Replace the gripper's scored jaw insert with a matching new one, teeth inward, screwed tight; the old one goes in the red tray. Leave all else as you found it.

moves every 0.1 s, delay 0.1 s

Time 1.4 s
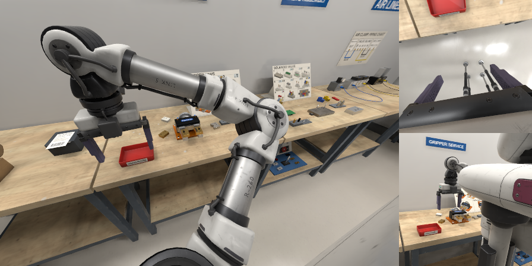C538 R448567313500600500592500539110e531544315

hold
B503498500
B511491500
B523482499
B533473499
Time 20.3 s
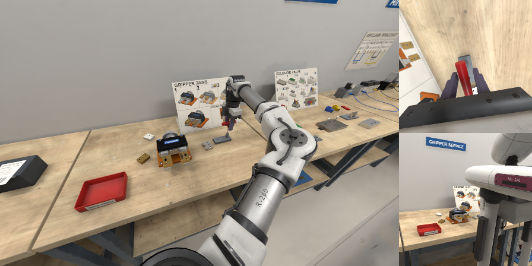C538 R536607396500600500532500405040e550558307

hold
hold
R500492500500500500486
R500483500
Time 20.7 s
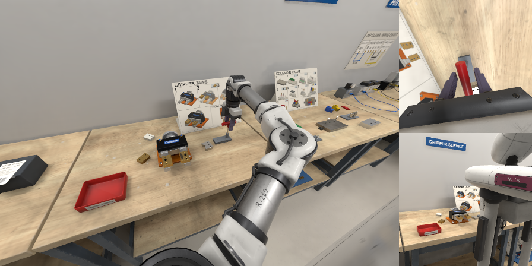C538 R536607396500600500532500405040e550558307

R499470500
R498463498500503500500
R491467492500516500500
R484478485500531500500
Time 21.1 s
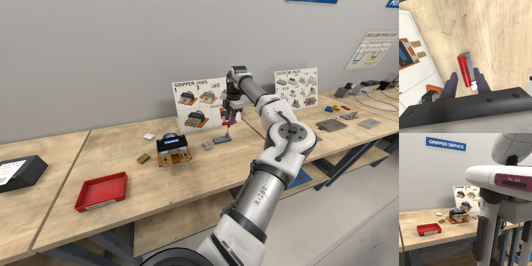C538 R536596396500600500530500405030e547553308

R479491481499539500500e506484484
R478499480499540500500e506484484
R478504480499541500500e508491486
R478504481500541501500e510500489
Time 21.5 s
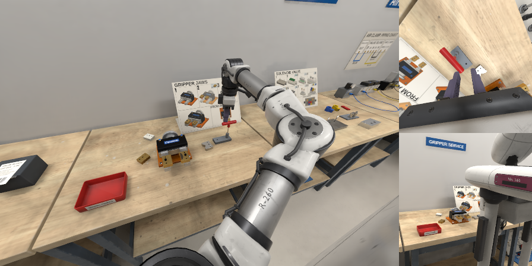C538 R529590390500600500488500401026e549546302

R479504481500541501500e508499491
R479504481499541500500e508503492
R478503480499541500500e506501494
R478504480500541501500e507503494
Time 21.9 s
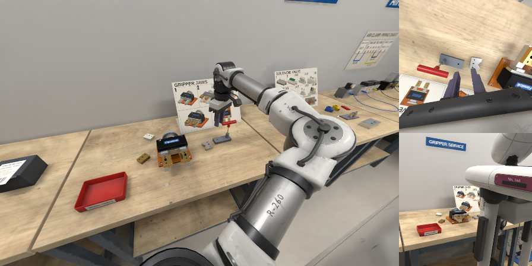C538 R519592381500600500429500430026e552545298

R478504481500541501500e506502494
R478504481499541500500e505505497
R479504481499541500500e504505498
R479504481499541500500e503501496
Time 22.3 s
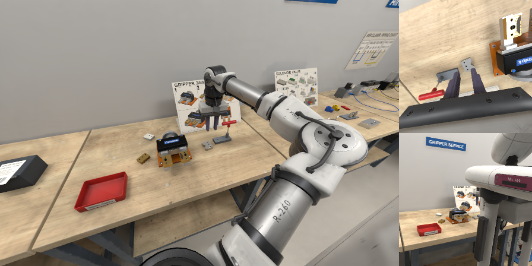C538 R509593373500600500402500481026e555547296

R478503481500541500500e503503498
R478503480500540500500e502499497
R478504480499540501500e502503500
R479504481499541501500e501502500
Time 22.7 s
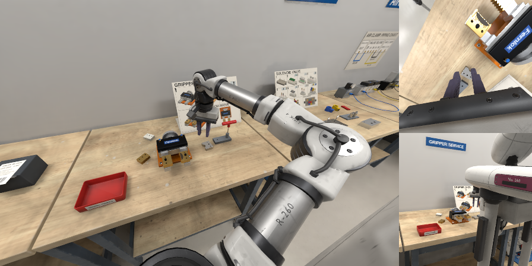C538 R500595365500600501408500539026e556547294

R479504481499541500500e500501501
R479504481500541500500e499502502
R478504481500541500500e498498501
R478505481499541500500e498502504
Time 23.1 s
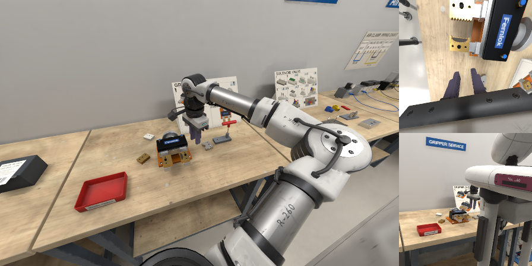C538 R491596357500600500445500584026e556548295

R479509481499539500500e498502504
R481516483500535500500e498499502
R489520490500522500500
R496520497
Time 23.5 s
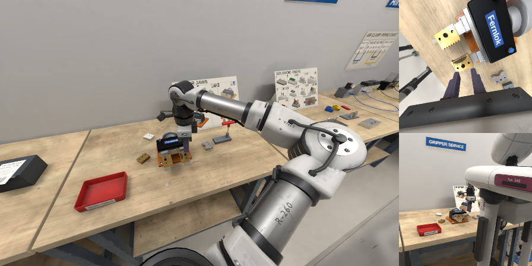C538 R482600349500600500498500600026e555547296

R500517500
R500513500
R500507500500501500500
hold
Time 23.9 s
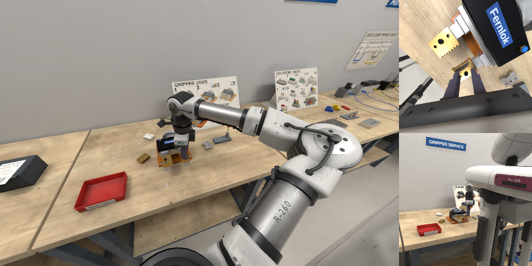C538 R481607348500600500505500600026e555549297

R500500500500500500500
hold
R500500500500500500482
hold
R500500501
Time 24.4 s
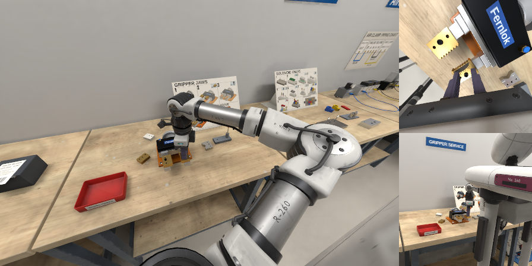C538 R481608348500600500506500600026e555549297

hold
R500500500500496500500
R500500500500477500500
R500500500500457500500
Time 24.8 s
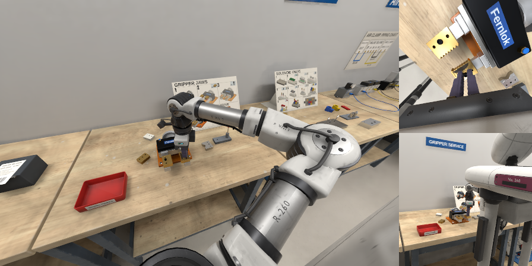C538 R481608348500600500500500600009e555549297

R500500500500446501500
R500500500500444501500
R500500500500444500500
R500500501501444500500
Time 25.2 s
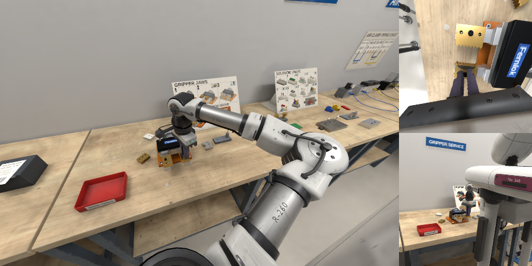C538 R481608348500600500431500572009e557556299

R500500501501444500500
R500500501501444500500
R500500501500444500500e500505502
R500500501500444500500e500502501
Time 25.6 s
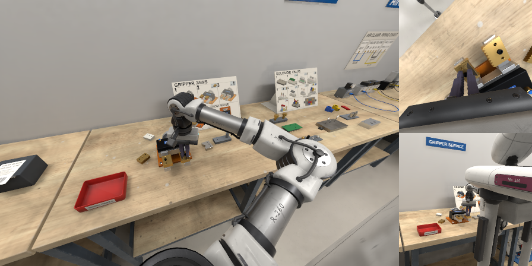C538 R482608348500600500400500499009e557563301

R499500501500445501500
R499500501501444501500e501498498
R499500501501444501500
R499500501501444500500e500503501
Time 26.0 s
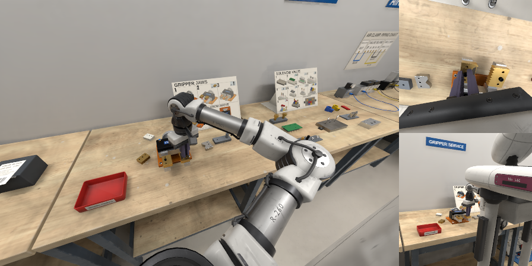C538 R481608348500600500432500427009e557564301

R499500500500444500500e500497499
R499500500500444500500e500496499
R499500500500444500500
R499501500500444501500e501500499
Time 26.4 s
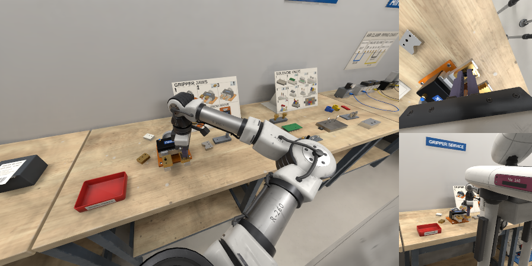C538 R482608348501600500506500400009e557563301

R499501500500444501500e500497499
R499501500500444500500e500500500
R499501500500444500500e500497499
R499501500500444500500
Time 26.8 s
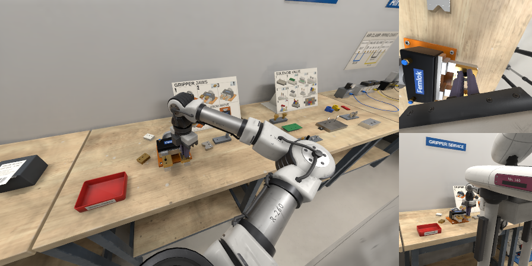C538 R482608348500600500577500436009e557564301

R499501500500444500500e500505502
R499501500500444500500e500497499
R499501500500444500500
R500501500500444500500
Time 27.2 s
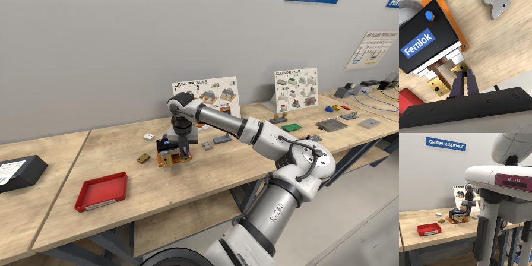C538 R481608348500600500600500501009e557563301

R500501500500444501500e500515504
R500501500500448500500
R500501500500467500500
R500501500500487500500
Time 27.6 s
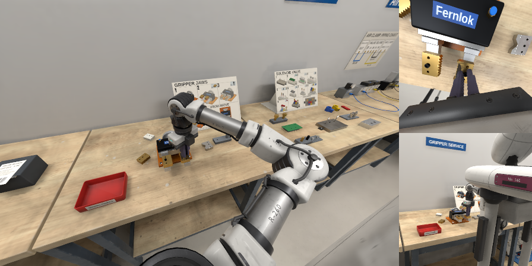C538 R481608348500600500569500572009e557568303

hold
hold
R500501500500501500505
hold
hold
